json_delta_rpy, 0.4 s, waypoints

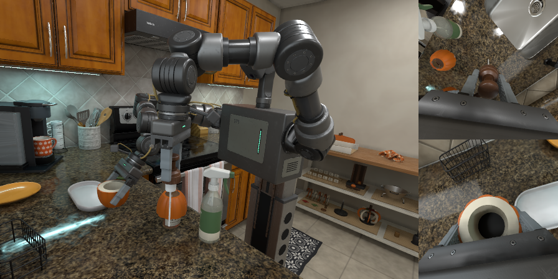R 649 -103 101, 65 3 -76, 5 -100 0, 99. L 588 214 288, 0 0 -100, 76 65 0, 41. Base. Camera 810 639 480, -59 -77 -23, -80 59 8

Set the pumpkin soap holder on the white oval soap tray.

{"right": {"position": {"x": 2.2, "y": -14.0, "z": -2.0}, "rotation": {"roll": 0.0, "pitch": 0.1, "yaw": 0.1}, "grip": 0.77}, "left": {"position": {"x": -0.7, "y": 0.2, "z": -0.2}, "rotation": {"roll": -0.2, "pitch": 0.0, "yaw": 0.1}, "grip": 0.29}, "base": {"forward": 0.9, "left": 0.0, "turn_left": 0.0}}
